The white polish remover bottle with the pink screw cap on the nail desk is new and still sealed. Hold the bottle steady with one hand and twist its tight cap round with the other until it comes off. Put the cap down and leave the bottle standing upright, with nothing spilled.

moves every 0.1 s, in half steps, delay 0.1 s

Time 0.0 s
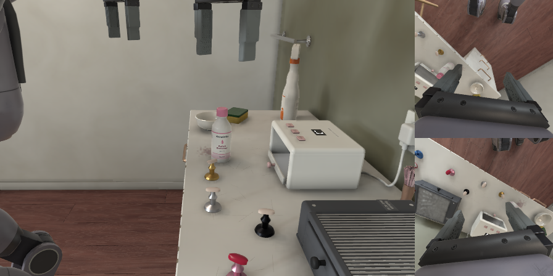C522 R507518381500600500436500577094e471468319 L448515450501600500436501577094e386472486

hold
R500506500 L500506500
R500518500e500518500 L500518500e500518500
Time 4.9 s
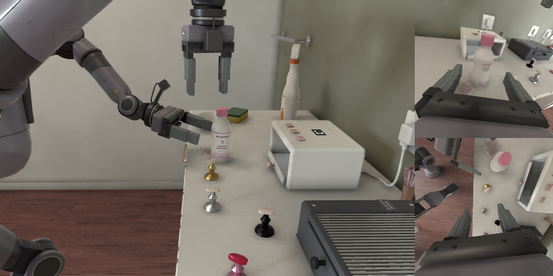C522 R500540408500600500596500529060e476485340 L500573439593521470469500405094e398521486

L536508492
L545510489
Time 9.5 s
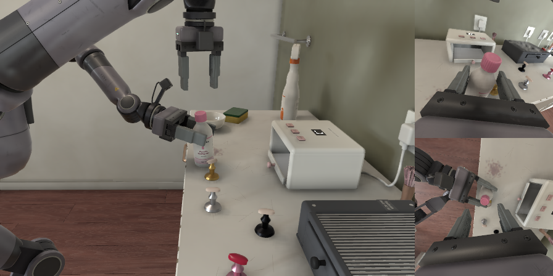C522 R495541425500600500594500533060e480490354 L502569425593521469469500405062e402522480

L508518514
L503522507
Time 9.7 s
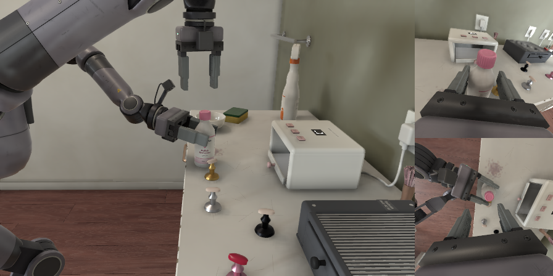C522 R495541425500600500594500533060e480490354 L504571427593521469469500405062e402524480

L501524504
L500520500
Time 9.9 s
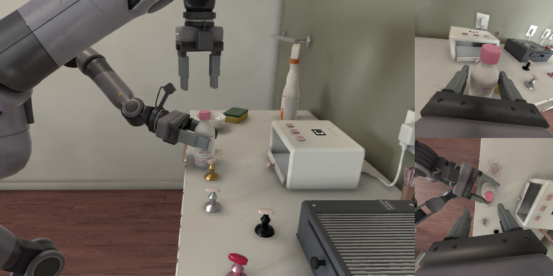C522 R495541425500600500594500533060e480490354 L504573428593521469469500405067e402526481

L500514500
L500508500
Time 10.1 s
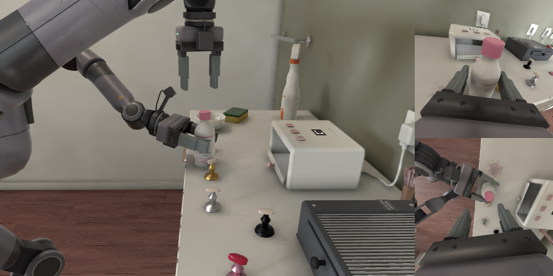C522 R496541425500600500594500533060e480490354 L504575428593521469469500405067e402528481

hold
hold
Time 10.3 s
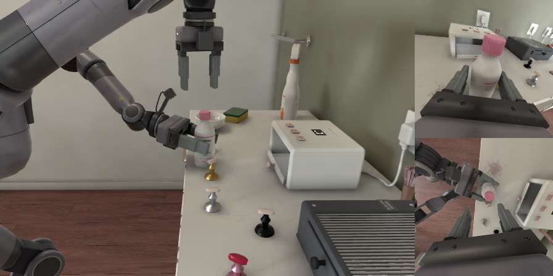C522 R496541425500600500594500533060e480490354 L504576428593521469469500405067e402529481

hold
L500500500500500500478
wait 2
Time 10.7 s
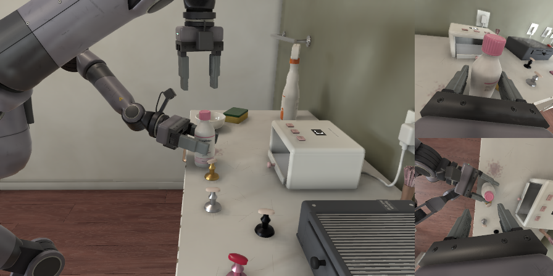C522 R495541425500600500594500533060e480490354 L504576428593521469469500405067e402529481

hold
hold
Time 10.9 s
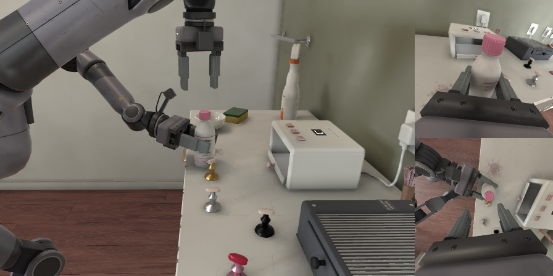C522 R495541425500600500594500533060e480490354 L504576428593521469469500405050e402529481

L500500500
hold
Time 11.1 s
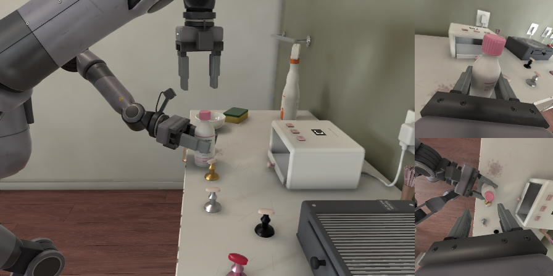C522 R495541425500600500594500533060e480490354 L504576428593521469469500405049e402529481

L500500500500500500495
L500496500
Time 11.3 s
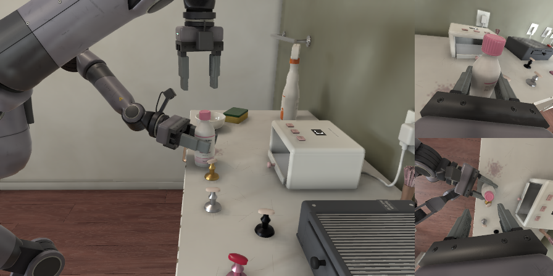C522 R495541425500600500594500533060e480490354 L504576428593521469469500405049e402529481

L499490498
L498480494
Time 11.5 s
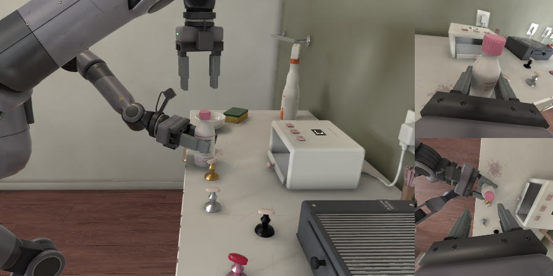C522 R496541425500600500594500533060e480490354 L504576428593521469469500405049e402529481

L492476484
L487478479
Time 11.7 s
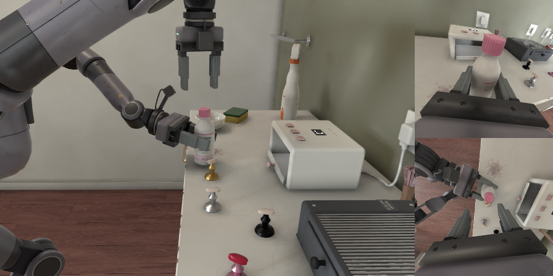C522 R496541425500600500594500533060e480490354 L503573427593521469469500405049e402527481

L487488479
L490496487
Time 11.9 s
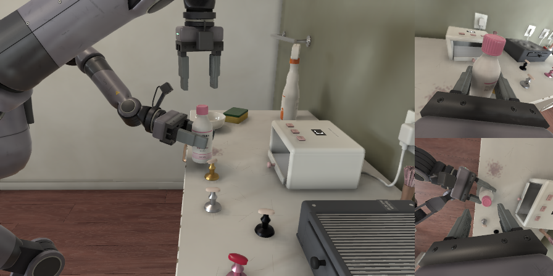C522 R496541425500600500594500533060e480490354 L502571424593521469469500405049e402524480

hold
hold
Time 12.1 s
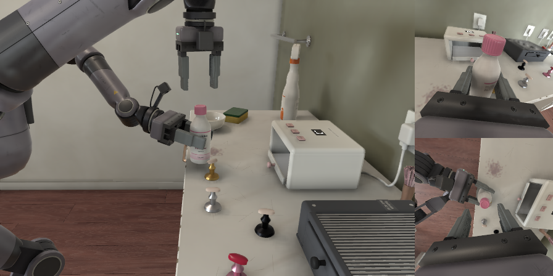C522 R496541425500600500594500533060e480490354 L501572423593521469469500405049e403523479

hold
R503514501
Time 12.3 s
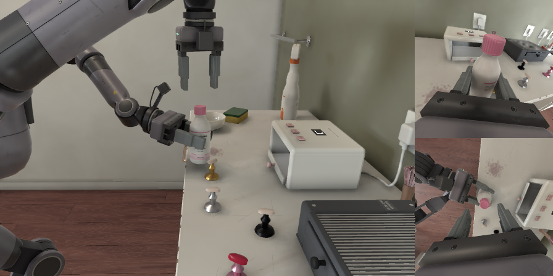C522 R496541425500600500594500533060e480490354 L501571423593521469469500405049e403523479

R503528503
R504548500
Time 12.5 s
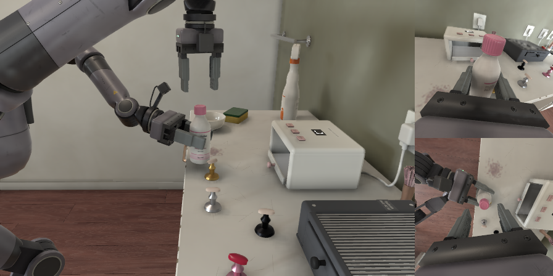C522 R496544425500600500594500533060e481491354 L501571423593521469469500405049e403523479

R504558500
R503550501
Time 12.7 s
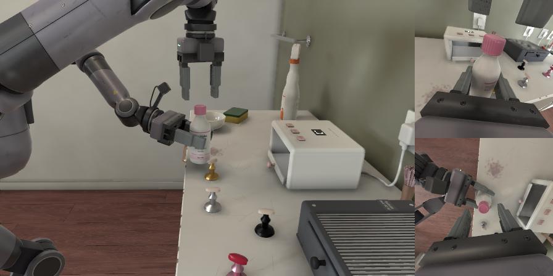C522 R496548425500600500594500533060e481491354 L501571423593521469469500405049e403523479

R500532500
R500516500
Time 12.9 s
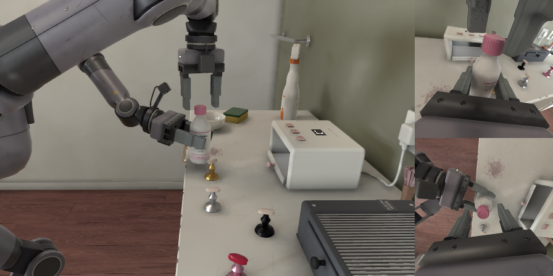C522 R497553425500600500594500533060e482493355 L501571423593521469469500405049e402523479

hold
hold
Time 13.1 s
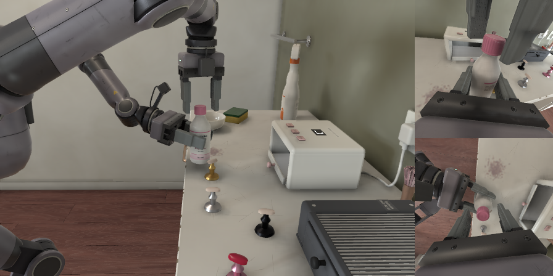C522 R497554425500600500594500533060e483494355 L501571423593521469469500405049e402523479

R500498500500500500460
R500500500500500500460
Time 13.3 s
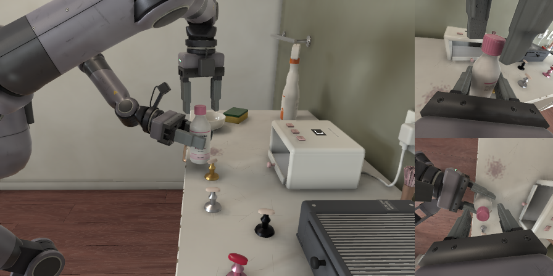C522 R497554425500600500594500533060e483494355 L501571423593521469469500405049e402523479

R500500500500500500460
R500500500500500500460
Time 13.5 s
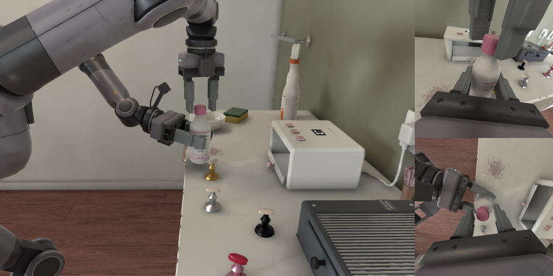C522 R497554425500600500594500533030e483494355 L501571423593521470469500405049e402523479

R500500500500500500490
R500500500500500500490
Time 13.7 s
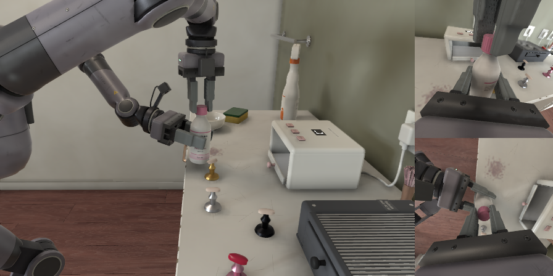C522 R497554425500600500594500533027e483494355 L501571423593521469469500405049e402523479

R500500500500500500490
hold
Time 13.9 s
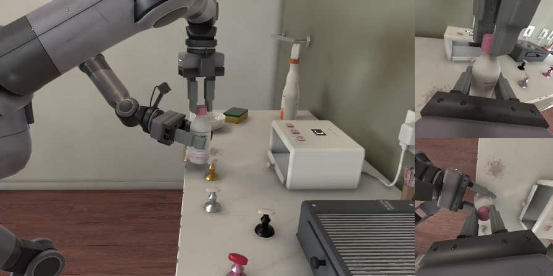C522 R497554425500600500594500533027e483494355 L501571423593521469469500405049e402523479

hold
hold
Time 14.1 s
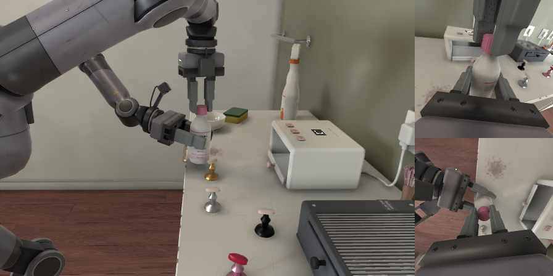C522 R497554425500600500594500533027e483494355 L501571423593521469469500405049e402523479

hold
R500500500500478500500
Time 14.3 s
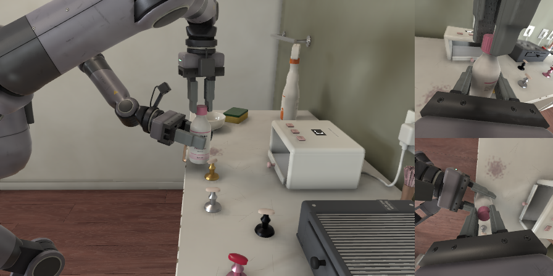C522 R497554425500600500594500533027e483494355 L501571423593521469469500405049e402523479

R500500500500450500500
R500500500500420500500e509516496
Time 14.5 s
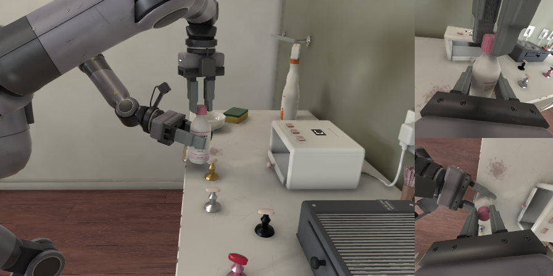C522 R496554425500600500590500543027e483494355 L501571423593521470469499405049e402523479

R499500498502400499500
R499500498500390500500
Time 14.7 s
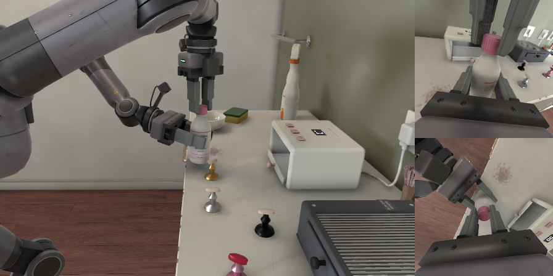C522 R496554425500600500565500576027e484496354 L501571423593521470469499405049e403524479

R499500498499386498500e508518499
R502500499499386498500
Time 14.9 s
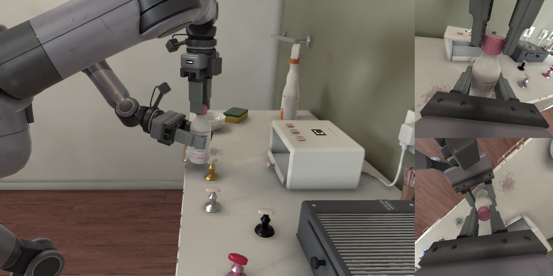C522 R496554425499600500528500596027e485498353 L501571423593521469469499405049e402524479

R503500497499388498500
R504500499499388498500e498498501
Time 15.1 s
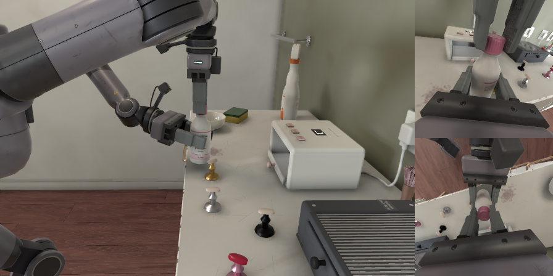C522 R496554425499600501497499600027e485499353 L501571423593521469469499405049e402524479

R504500499499388498500
R504500499499388498500
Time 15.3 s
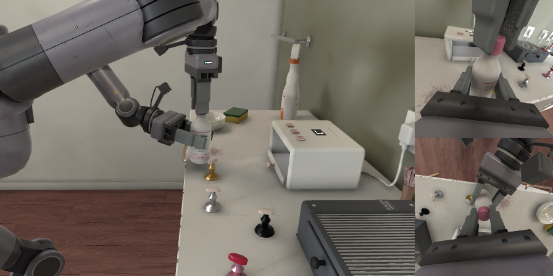C522 R496554424499600501448499586027e485499353 L501571423593521470469499405049e402524479

R504500499500388496500e498496501
R504500500500386496500
